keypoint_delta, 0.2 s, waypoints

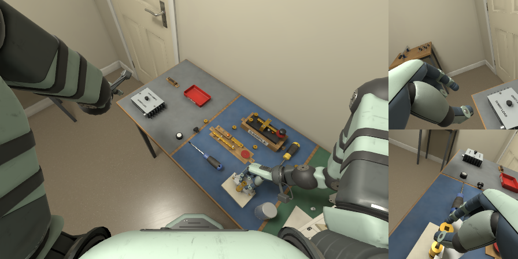R 181 639 167, -43 86 -28, -61 -4 79, 8, tips 14 23 105, 13 50 106, 6 37 56, -8 35 49. L -263 417 417, 19 83 53, 81 18 -56, 18, tips 13 -18 105, 13 -61 106, 6 -37 62, -9 -34 55. Base. Head 0 58. Camera 746, 0 85 53, 100 0 0

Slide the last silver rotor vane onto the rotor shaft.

R502502489488502524501501514t500506499i501493498m500500499r500500499 L500500500503501497496499502t500500500i500499500m500500500r500500500 B500500500 E499499
